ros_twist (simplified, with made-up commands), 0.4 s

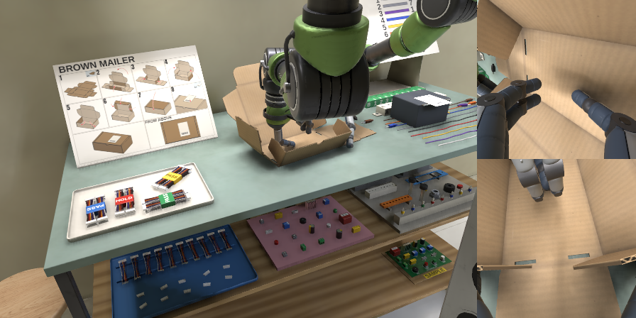R 511 -50 9, -3 65 -76, 100 7 2, 126, tips 0 -101 128, 12 101 129, -12 100 130. L 497 45 34, 20 -56 -80, -10 80 -59, 40, tips 0 29 145, 12 -28 147, -12 -28 147. Base. Camera -290 479 443, 84 -27 -47, -34 -94 -8

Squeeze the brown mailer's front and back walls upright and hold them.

right_twist: {linear: {x: -0.006, y: -0.001, z: 0.013}, angular: {x: -0.01, y: 0.01, z: 0.02}}
right_gripper: {position: 0.126}
right_thumb: {thumb_x: 0.000, thumb_y: -0.014, thumb_z: -0.007}
right_index: {index_x: 0.000, index_y: 0.013, index_z: -0.005}
right_middle: {middle_x: 0.000, middle_y: -0.028, middle_z: 0.021}
left_twist: {linear: {x: 0.000, y: -0.001, z: 0.000}, angular: {x: 0.00, y: 0.00, z: 0.00}}
left_gripper: {position: 0.070}
left_thumb: {thumb_x: 0.000, thumb_y: -0.005, thumb_z: 0.000}
left_index: {index_x: 0.000, index_y: 0.000, index_z: 0.000}
left_middle: {middle_x: 0.000, middle_y: 0.000, middle_z: 0.000}
cmd_vel: {linear: {x: 0.000, y: 0.000}, angular: {z: 0.000}}
